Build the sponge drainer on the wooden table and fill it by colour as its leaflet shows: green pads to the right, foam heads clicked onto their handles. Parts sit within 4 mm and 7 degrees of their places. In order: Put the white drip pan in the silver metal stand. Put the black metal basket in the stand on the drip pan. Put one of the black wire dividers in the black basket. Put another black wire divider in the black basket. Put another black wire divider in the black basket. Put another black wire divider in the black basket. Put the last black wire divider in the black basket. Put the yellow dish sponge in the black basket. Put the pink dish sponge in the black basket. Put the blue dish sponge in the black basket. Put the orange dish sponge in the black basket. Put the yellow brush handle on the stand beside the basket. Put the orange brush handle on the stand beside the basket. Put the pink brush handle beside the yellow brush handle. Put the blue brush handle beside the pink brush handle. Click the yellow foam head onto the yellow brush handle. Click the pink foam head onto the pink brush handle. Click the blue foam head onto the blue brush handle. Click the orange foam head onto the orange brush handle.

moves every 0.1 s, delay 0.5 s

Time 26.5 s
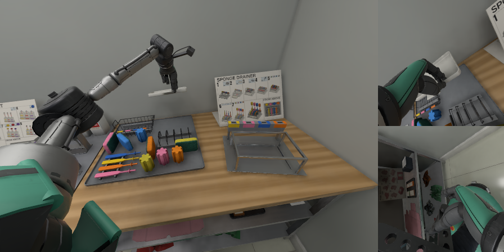C536 R549676200458509590568569525096t515488623i521606624m504606625r487607622l472604602e522579140 L479547406500600502510502400000t516458623i524447626m506447625r490458556l478458551e428530322 E532528

L543509447502503500500
L544512447502503500500
L544513446502503500500t505463477r500499499e514501504
L544512446502503500500e518498504
L544512446502503500500e519487502
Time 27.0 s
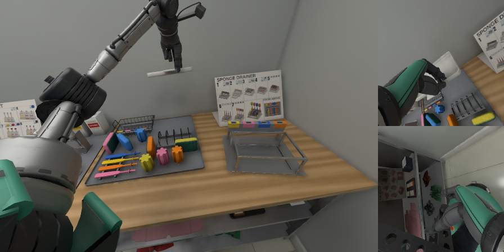C536 R549676200458509590568569525096t515488623i521606624m504606625r487607622l472604602e522580140 L492528390499600507506507400000t516458623i524447626m506447625r490458556l478458551e431525323 E532528

Re500500500 L544513446502503501500e522477499
L544512446502502501500e523467495
L544512446502502500500e528461491
L543511447502503500500e532459487
L543510447502503500500e537460483
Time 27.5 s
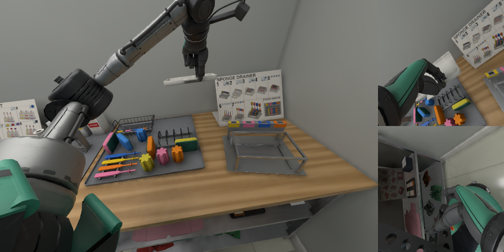C536 R549676200458509590568569525096t515488623i521606624m504606625r487607622l472604602e522580140 L514533364500599511501511401000t516458623i524447626m506447625r490457556l478458551e438524324 E532528

L543511447502503500500e543463479
L543512446502503500500e547470477
L543511447502503500500e549475474
L542511447502503500500e553485473
L542512447503502500500e553494473
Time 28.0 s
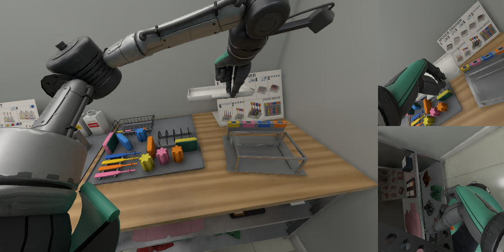C536 R550676200458509590568569525096t515488623i521606624m504606625r487607622l472604602e522580140 L535540337499599516497516401000t516458623i524447626m506447625r490457556l478458551e453506319 E532528

L541518449503503500500e553503474
L538527453503503500500e552515478
L531540461502503500500e548532489
L523553470502502500500e541547499
L514562483e530555507
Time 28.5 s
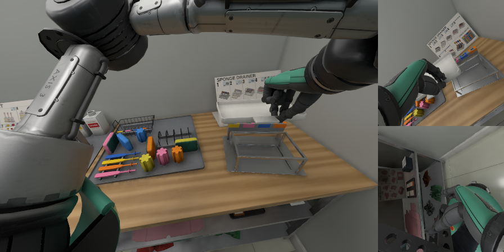C536 R549676200458509590568569525096t515488623i521606624m504606625r487607622l472604602e522580140 L557546310500598521492520402000t516458623i524447626m506447625r490457556l478458551e479495306 E532528

L506567493501501500500t505463478i493524487m498522485e521566512
L501569498e513573513
L499569499501501500500e506574510
L499566500e501569504
L499560500e497562499
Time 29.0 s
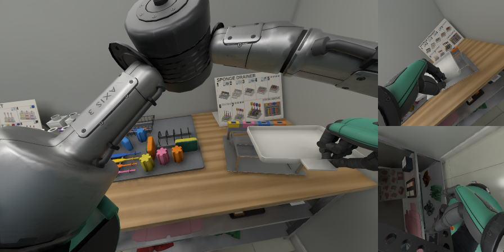C536 R549676200458509590568569525096t515488623i521606624m504606625r487607622l472604602e522580140 L573565290500597525488525404000t516458623i524447626m506447625r490457556l478458551e501512302 E532528

L498547500501501500500e495548497
L498533500e496534496
L499517501
L500506501
hold
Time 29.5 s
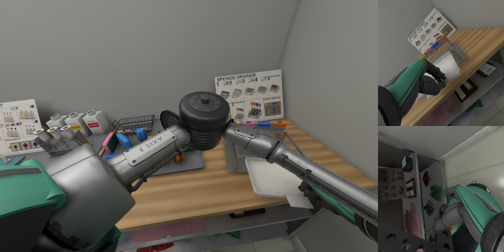C536 R549676200458509590568569525096t515488623i521606624m504606625r487607622l472604602e522579140 L574599289500597525487525404000t516458623i524447626m506447625r490457556l478458551e504547305 E532528

hold
hold
hold
L503502508502499499500e498506500
L506504518503499499500e495512501
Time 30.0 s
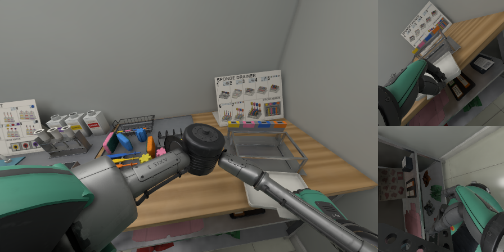C536 R549676200458509590568569525096t515488623i521606624m504606625r487607622l472604602e522580140 L574611289501597526486526404000t516458623i524447626m506447625r490457556l478458551e503556304 E532528

L506505526e490517503
L504504529e487518505
L503503531e486515506
L503503531e489506507
L503502530e493495508
L503503528e495492508
L503504523
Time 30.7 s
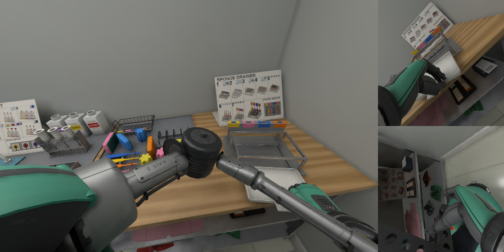C536 R549676200458509590568569525096t515488623i521606624m504606625r487607622l472604602e522580140 L576612297501596528488528405000t516458623i524447626m506447625r490457556l478458551e500562305 E532528

L502505517
L501503509
L500501504t505464479
hold
hold
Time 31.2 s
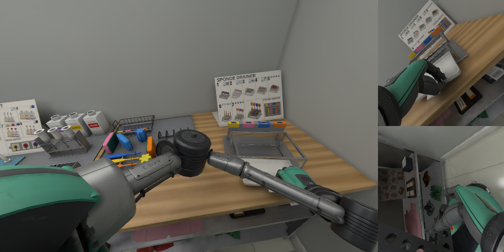C536 R549676200458509590568569525096t515488623i521606624m504606625r487607622l472604602e522580140 L577614312501596528488528405000t516458623i524447626m506447625r490457556l478458551e496561308 E532528

hold
hold
hold
L499500499
hold
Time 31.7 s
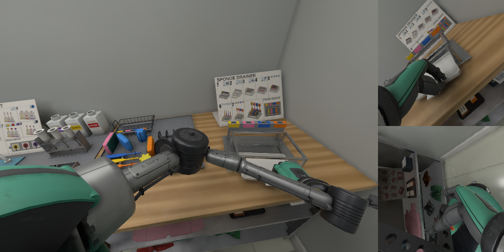C536 R549676200458509590568569525096t515488623i521606624m504606625r487607622l472604602e522580140 L578615315501596528488528405000t516458623i524447626m506447625r490457556l478458551e495562309 E532528

hold
L500499499
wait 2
Lt502480492i496513495m499512493
Lt499500500i500501500m500501500
Lt500501500i500499500m500499500
Lt500501500i500498500m500498500
Lt500501499i500498499m500498499
Lt500502499i500498499m500498499
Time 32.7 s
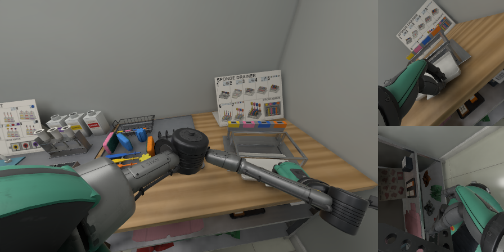C536 R549676200458509590568569525096t515488623i521606624m504606625r487607622l472604602e522580140 L578615315501596528488528405000t516458623i524447626m506447625r490457556l478458551e495562309 E532528

Lt500507500i500492499m500493500r500501504l500501503
Lt500507501i500493500r500501503
Lt500505501r500502507l501502506
Lr500501504l501501503
L500496500l500500503
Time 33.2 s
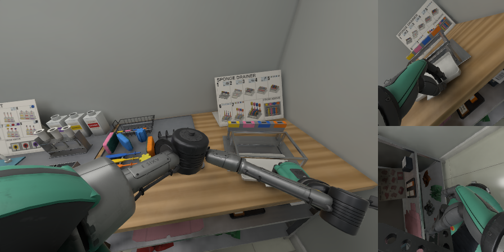C536 R549676200458509590568569525096t515488623i521606624m504606625r487607622l472604602e522580140 L578615315501596529488528405002t515462624i524445626m506444625r490457556l478458551e495562309 E532528

L500490500r500500502l500500502
L500483500
L500479501r500500502
L498480498r500500502l501500501
L495487494
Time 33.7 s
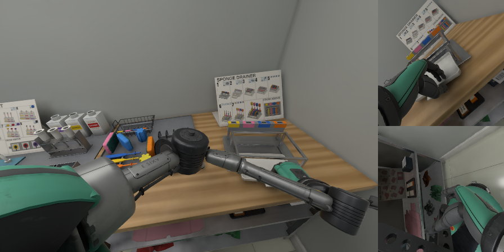C536 R549676200458509590568569525096t515488623i521606624m504606625r487607622l472604602e522580140 L578615315501596529488528405016t515469624i524437625m506438626r490459562l478460556e495562309 E532528

L488495484500500499500e497498503
L479499473l500501501e494503504
L475502468500499498500e494507502
L478506471e495510500
L486510480e497509498
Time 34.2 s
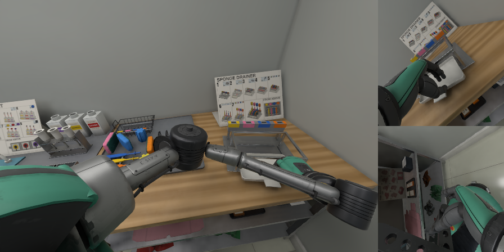C536 R549676200458509590568569525096t515488623i521606624m504606625r487607622l472604602e522580140 L577607314501596528488528405016t515469624i524437625m506437626r490459565l479460559e495559310 E532528

L493516491500500500500e499508497
L498515498
hold
hold
hold
